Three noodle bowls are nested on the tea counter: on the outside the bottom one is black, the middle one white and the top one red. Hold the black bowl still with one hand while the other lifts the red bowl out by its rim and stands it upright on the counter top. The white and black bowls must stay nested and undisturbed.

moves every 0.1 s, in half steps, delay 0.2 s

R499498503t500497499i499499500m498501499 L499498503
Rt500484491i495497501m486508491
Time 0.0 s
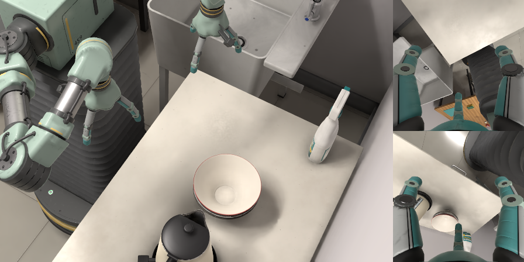C558 R456804447500600500549500587142t500418647i571541647m429541647e419771393 L522800503500600500452500413142t500582647i571459647m429459647e535755570

Rt500484491i480488506m482510489
Ri480488505m484509489
Ri479488503
Ri479488501
Ri480489499
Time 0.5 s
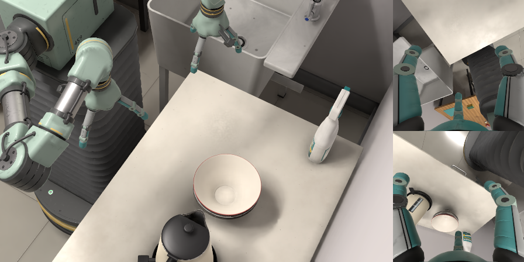C558 R456804447500600500549500587142t500402638i552530652m412551636e419771393 L522800503500600500452500413142t500582647i571459647m429459647e535755570

Ri480489498
Ri480489496
Ri481489494
Ri482489493
Ri482490491
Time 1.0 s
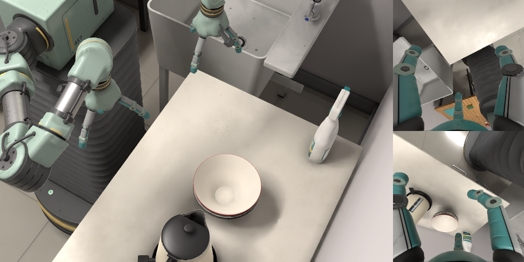C558 R456804447500600500549500587136t500402638i522513649m410552634e419771393 L522800503500600500451500413142t500582647i571459647m429459647e535755570

Ri483490490
Ri484491488
Ri485491487
Ri486492486
Rt500499500i490494488
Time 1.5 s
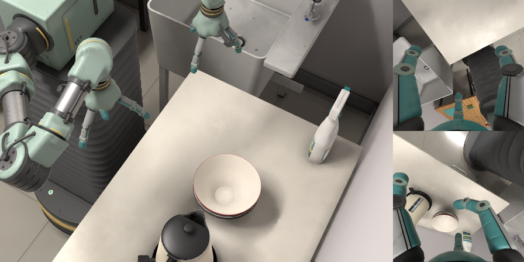C558 R456804447500600500549500587123t500402638i495497635m410552634e419771393 L522800503500600500451500413142t500582647i571459647m429459647e535755570

R497496503t500498499i494497490
R496496506t500498499i497498492
R496494506t500498499i498499493
Ri499499493
Rt500499499i499500493
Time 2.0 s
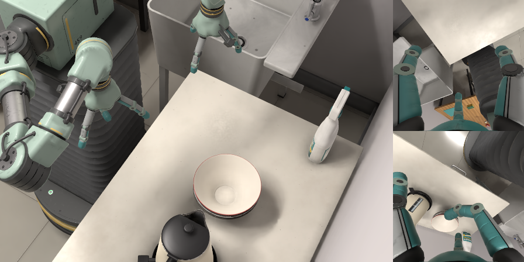C558 R455804447500600500549500587134t500399637i483490618m410552634e419771393 L522800503500600500452500413142t500582647i571459647m429459647e535755570

Ri500500493
R499498503i500500493
Ri500500493
R499498498501500497500i500500493 L498498501t500495500i495503500m505503500
R505502481506498493500i500500494 L501504493496500501500t500488500i489506500m511506500
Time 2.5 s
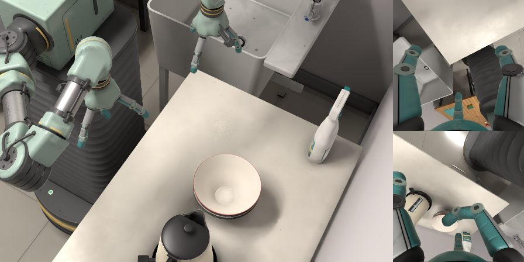C558 R455804448500600500549500587135t500398636i482490606m410552634e419770393 L522800503500600500452500413142t500582647i571459647m429459647e535755570

R511504457513494484500 L508510484495500504500t500488500i490506500m510506500
R518510432522490474500 L515518472491502506500t500491500i491505500m509505500
R519512415527488465500 L520524464490502508500t500494500i490506500m510506500
R520516406529488460500 L524528458487502510500t500495500i490506500m510506500
R518520405526488457500 L526530457487502510500t500495500i491505500m509505500
